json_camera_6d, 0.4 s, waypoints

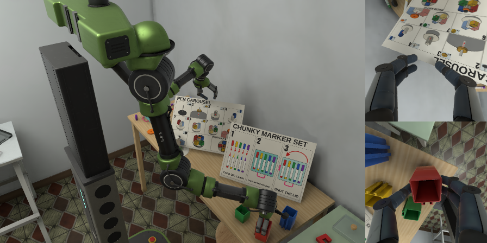R 343 439 1280, 2 83 56, -50 49 -71, 47, tips 0 -32 145, 12 33 147, -12 32 147. L 157 -142 1734, 47 65 60, -86 18 48, 35, tips 0 27 145, 12 -26 146, -12 -26 146. Base. Camera 1169, -3 -83 -56
{"right": {"position": [0.343, 0.439, 1.280], "rotation": [0.865, 0.264, -0.427, -0.501, 0.493, -0.711], "gripper": 0.047, "thumb": [0.000, -0.032, 0.145], "index": [0.012, 0.033, 0.147], "middle": [-0.012, 0.032, 0.147]}, "left": {"position": [0.157, -0.142, 1.734], "rotation": [-0.202, 0.738, -0.643, -0.858, 0.183, 0.480], "gripper": 0.035, "thumb": [0.000, 0.027, 0.145], "index": [0.012, -0.026, 0.146], "middle": [-0.012, -0.026, 0.146]}, "base": [0.000, 0.000, 0.000]}

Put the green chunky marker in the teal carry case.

{"right": {"position": [0.339, 0.434, 1.287], "rotation": [0.714, 0.373, -0.592, -0.699, 0.418, -0.580], "gripper": 0.033, "thumb": [0.000, -0.022, 0.144], "index": [0.012, 0.025, 0.145], "middle": [-0.012, 0.025, 0.146]}, "left": {"position": [0.157, -0.142, 1.734], "rotation": [-0.203, 0.738, -0.644, -0.858, 0.183, 0.480], "gripper": 0.036, "thumb": [0.000, 0.027, 0.145], "index": [0.012, -0.026, 0.147], "middle": [-0.012, -0.026, 0.147]}, "base": [0.000, 0.000, 0.000]}
